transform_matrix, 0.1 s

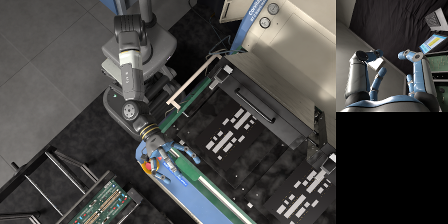R 542 -307 732, 97 -22 10, 21 97 14, 85, tips 0 -34 123, 27 0 122, 0 65 125, -27 0 122. Camera 583 -391 1658, -19 20 -96, 73 69 0
matrix: 0.132 0.206 0.970 0.542 0.115 0.968 -0.222 -0.307 -0.985 0.141 0.104 0.732; gripper: 0.085; thumb: 0.000 -0.034 0.123; index: 0.027 0.000 0.122; middle: 0.000 0.065 0.125; ring: -0.027 0.000 0.122

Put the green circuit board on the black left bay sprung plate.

matrix: 0.118 0.278 0.953 0.540 0.258 0.919 -0.300 -0.332 -0.959 0.281 0.037 0.704; gripper: 0.076; thumb: 0.000 -0.033 0.123; index: 0.032 0.000 0.123; middle: 0.000 0.057 0.123; ring: -0.032 0.000 0.123
